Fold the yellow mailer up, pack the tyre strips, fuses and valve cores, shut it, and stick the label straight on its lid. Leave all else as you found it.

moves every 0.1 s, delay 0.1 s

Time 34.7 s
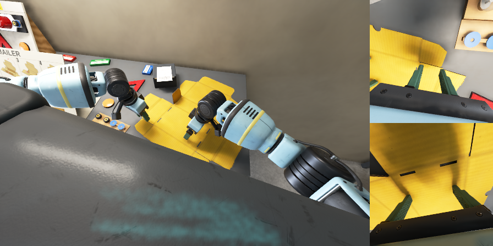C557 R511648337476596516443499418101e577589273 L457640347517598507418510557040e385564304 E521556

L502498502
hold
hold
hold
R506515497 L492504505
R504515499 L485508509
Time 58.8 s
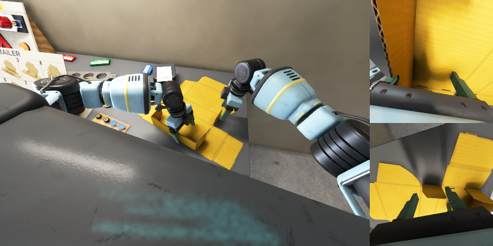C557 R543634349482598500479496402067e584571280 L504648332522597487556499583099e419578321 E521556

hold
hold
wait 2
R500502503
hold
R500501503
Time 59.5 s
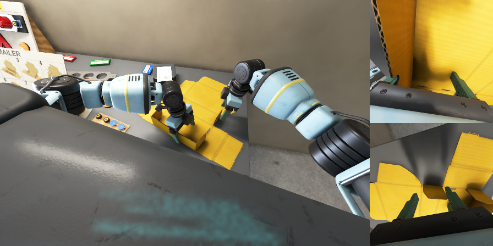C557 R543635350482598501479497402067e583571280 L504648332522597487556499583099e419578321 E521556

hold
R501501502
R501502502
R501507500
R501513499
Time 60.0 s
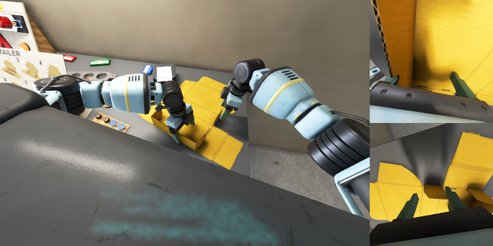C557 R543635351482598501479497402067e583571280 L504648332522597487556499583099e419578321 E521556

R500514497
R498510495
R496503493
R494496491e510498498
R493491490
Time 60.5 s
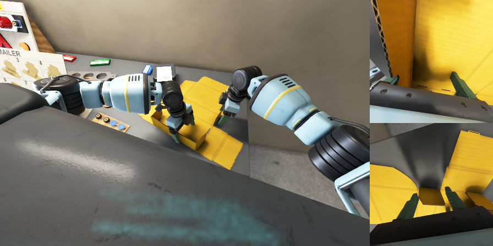C557 R542639347482598501479497402067e585574279 L504648332522597487556499583099e419578321 E521556

R489490488499500500500
R486490484498502500500
R483491481498505501500
R481495480498508501500
R480499479498511501500
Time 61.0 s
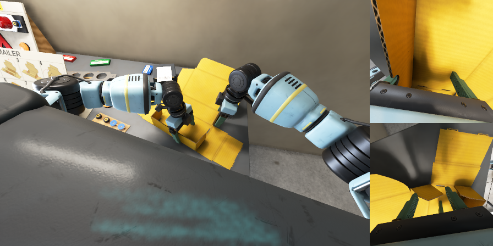C557 R537632341483599503474499403068e591573277 L504648332522597487556499583099e419578321 E521556

R480503479497513501500
R481508480497514501500
R482511483497513501500
R485514486497512501500
R490515489497509500500
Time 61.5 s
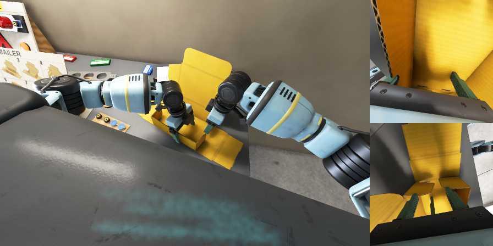C557 R526631331484598509450499413067e593576275 L504648332522597487556499583099e419578321 E521556

R495516492498505499494
R499517497
R500518499498501500500 L499513500
L499504498
L498491496e497493503
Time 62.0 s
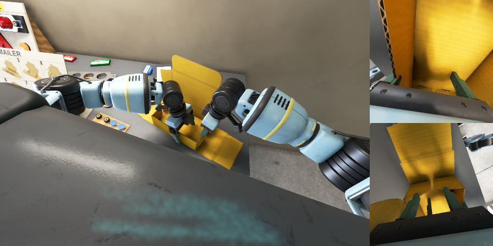C557 R524633329485598510445500417059e592579274 L504648333522597487556499583100e419578321 E521556

L498468496e494483506
L498446500500499500493e491475507
L491448505499495500500e486475503
R501517499 L482461512498490501482
L469477521498482501500
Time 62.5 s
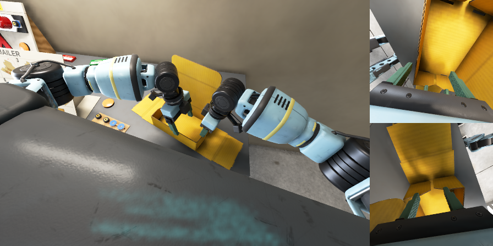C557 R524633328485598510445500417059e592579274 L500628332522597487552500586086e414569323 E521556

L459491529497475501485
L453498532497473501500
L454499533497473502489
L458499533497473502500
L463501531497472502495
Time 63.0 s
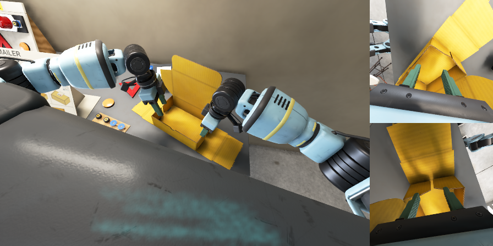C557 R524633328485598510444500417059e592579274 L478623347524597493507505600053e398563316 E521556

L469503529498472502500
L474504528498473502497e492494496
L477505528498473501500
L480505527498472501500
L481506526497472502500
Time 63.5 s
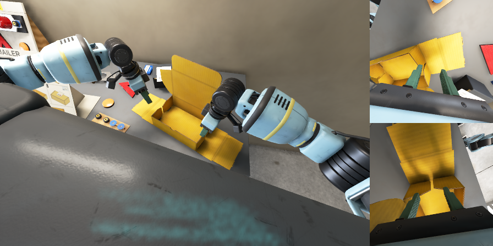C557 R524632328485598510444500417059e592579274 L462624362523597502456509589045e391560312 E521556

L482507526497473502496
L482510525498475502500
L482515523499478501500
L483526520499485501500
L484534516499492501500
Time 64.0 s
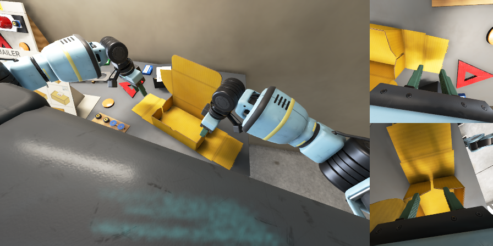C557 R524632328485598510444500417059e592579274 L452629374518598507420510560041e392562313 E521556

L488529510
L494517506500499500500
L498508504
hold
hold
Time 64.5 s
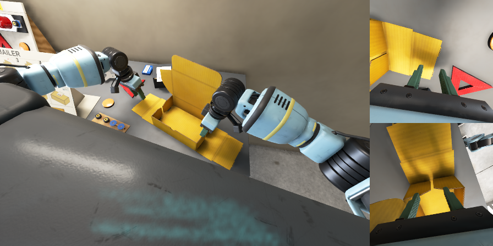C557 R524632328485598510444500417059e592579274 L447640378517598508417510555041e395566313 E521556

L500501501
hold
L500501502
hold
hold
L500501502
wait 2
L503513502e504502502
L505524502e508506503
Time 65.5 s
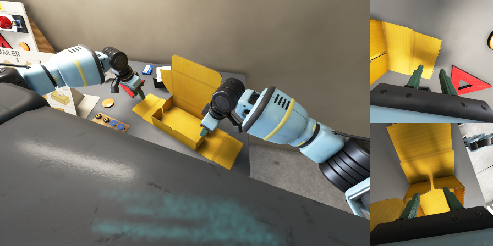C557 R524632328485598510444500417059e592579274 L447640378517598508417510555041e395566313 E521556

L506524501
L506518499
L508511496
L509504495
L508501495
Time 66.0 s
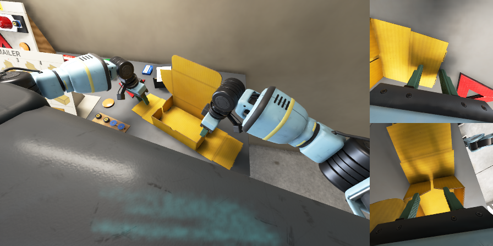C557 R524633328485598510444500417059e592579274 L450648378516598508417509555042e398569315 E521556

L506499498501501501500
L506495498503501503500
L507490498504500505500
L510485495
L513481493498500498500
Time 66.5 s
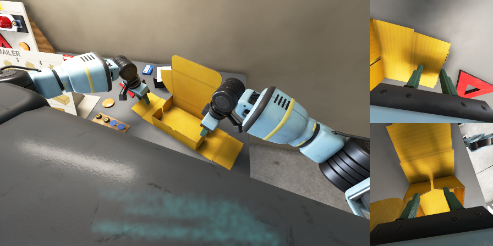C557 R524632328485598510444500417059e592579274 L452645376509599514417500556043e398568314 E521556

L519478489494501493500
L525478485492501489500
L531482480492501488500
L535489478492501488500
L536499477491501489500
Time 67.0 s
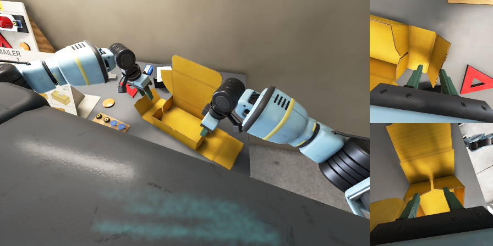C557 R524633329484598510444500417059e592579274 L461632371521598506418514555042e396565314 E521556

L530505482493501491500
L501499501498501497500e498497500
L470490523502500502497
L454494534502500502500
L454506533500500501474
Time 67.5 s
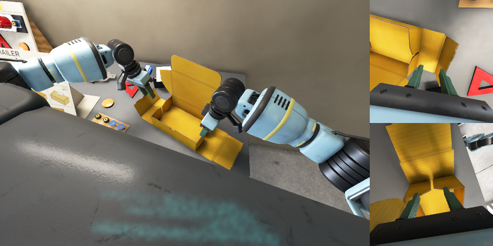C557 R523632328484598510445500417059e592579274 L460628371526596501419521555038e395563314 E521556

L460516528499500500500
L470523522499500499485
L482535514
L495543506500500499493
L509534496499500498500e508512501
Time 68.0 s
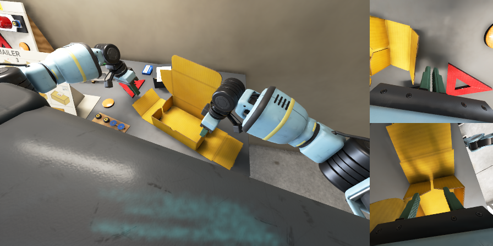C557 R524632328484598510445500417059e592579274 L444641382527596500419523555000e397567314 E521556

L519518490497500496500
L525506489491500487500
L529503491487500481500
L527502496495500493500
L523503497505500509500
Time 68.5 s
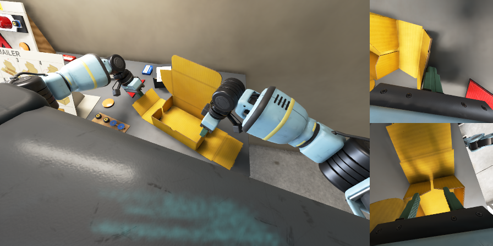C557 R524632328484598510445500417059e592579274 L455648377545589489426544550000e403574315 E521556

L517502497511500517500
L510503496512500517500
L507502497509500511500
L506501497
L506496498500499497500
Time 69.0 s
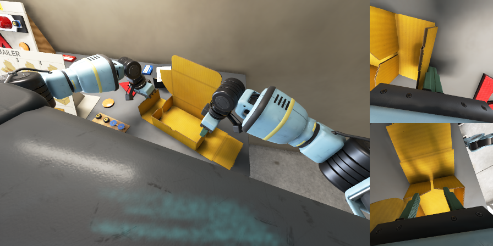C557 R524632328484598510444500417059e592579274 L461648375522597505418516555000e403571316 E521556

L506490498498499491510
L506486497494499482509
L507484496491499474524e486502490
L509487494491498471500e489507489
L511488494491496471535e492512489
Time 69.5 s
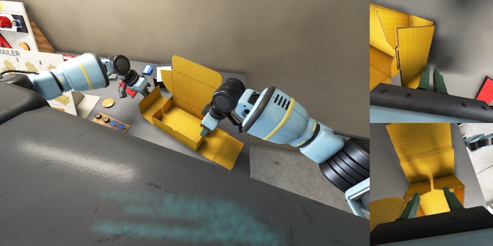C557 R524632328485598510444500417059e592579274 L462641375548588499424542550018e398571313 E521556

L516494490492496474500
L518498489494495479519
L519497488499495487500
L519493488504494494500
L519491488506495500500
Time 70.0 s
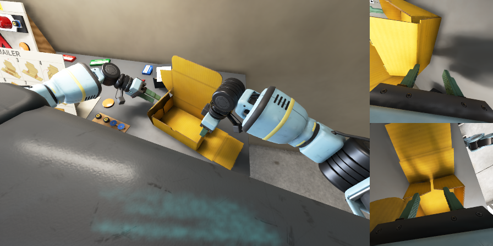C557 R524633328484598510444500417059e592579274 L470636369576564500441570540058e393576307 E521556

L518491489507497504500
L517492490510498508500e492483501
L519495488512498512500e495480505
L522498485510499512500e500486507
L518498490509500510500e503493506
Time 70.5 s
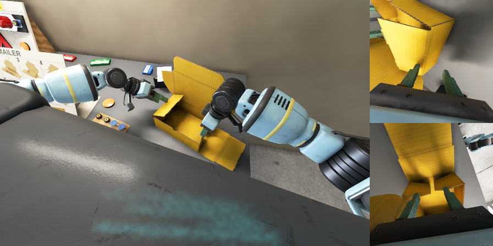C557 R524633328485598510444500417059e592579273 L477632364568571515431556546058e387569305 E521556

L511500494507500509500e505497505
L508501496505500508500e505499505
L506501498504499505500e504500504
L504502499503499503500
L502500501501500502497
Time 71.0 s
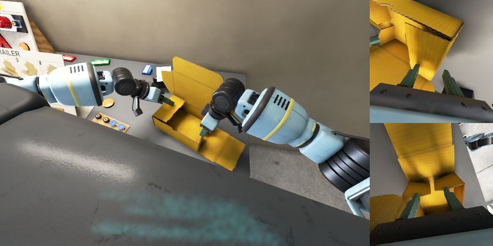C557 R523633328484598510445500417059e592579273 L483630360557578526424539552058e388567308 E521556

hold
L500502501500500500500
hold
hold
hold
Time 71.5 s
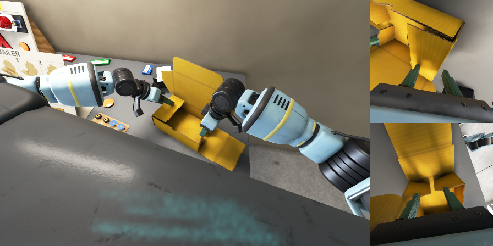C557 R523633328484598510445500417059e592579273 L484630360556578526423538552055e389567308 E521556

L504502499501500502500
L507503497502500504500
L506505497505501508500
L502506500508500512495
L500507502509500513500
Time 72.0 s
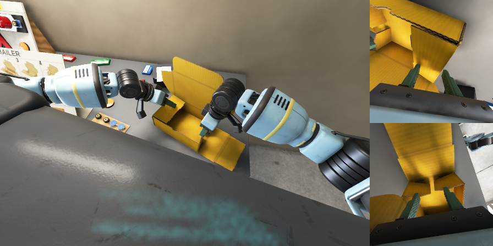C557 R523633328484598510445500417059e592579273 L486631358550581531421528554055e390568309 E521556

L500508502508500513489
L498511503507499511500
L498512504506500509481
L496513504505500507500
L497514503503500504490
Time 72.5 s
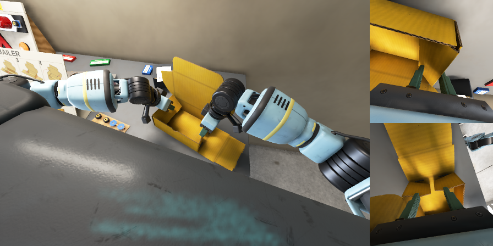C557 R523633328484598510445500417059e592579274 L485635359533585542417505556037e395571312 E521556

L496515503501500502491
L496515503500500501490
L495514504499500501488
L495514505499500501483
L496512504
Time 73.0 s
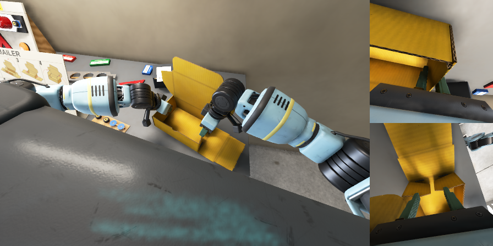C557 R523633328484598511445500417059e591579274 L483641361531584544417500556018e396574311 E521556

R503514498497500499503 L498510502
R503505497e501498500
R505493494497503499493e506494500 L498509502499500501497
R512485481498513500500e518497492 L498512502
R518479470499523501491e529500484 L499519501
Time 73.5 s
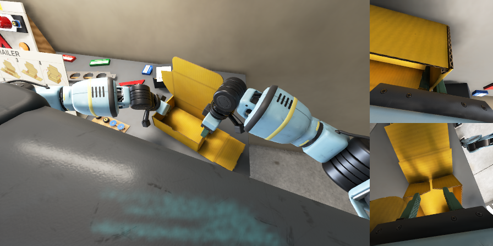C557 R524631327485598509443499418057e593578273 L482643361531584544417500556009e396574311 E521556

R521486473499528502500 L499525501
R521495482499530502500 L498528501
R520499489498530502500 L498525500
R519501493498530502496 L498524500498500502504
R519503495499530501500 L498525500
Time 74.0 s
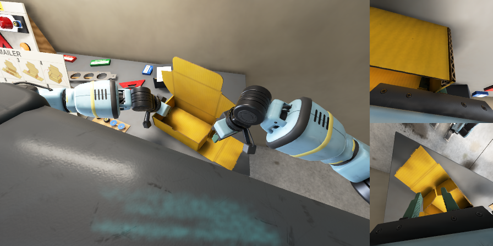C557 R535625315488598515411496455048e606580265 L482645362531583546417500556009e397576311 E521556

R520503496499530501500
R493500505500490500500 L500500504502500499500
hold
hold
R500501499499500500497
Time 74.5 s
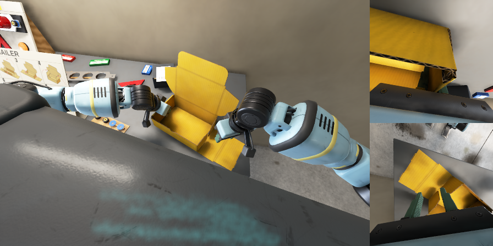C557 R537624313489598516405495468044e607582262 L482645361530585544417500556013e397575310 E521556

R501501499499500500497
R501501499500501500500 L500503499
R506502498500511501500 L501501498500500500500
R512503495499521501500 L502499497500500500487
R515503493499526502500 L502498498
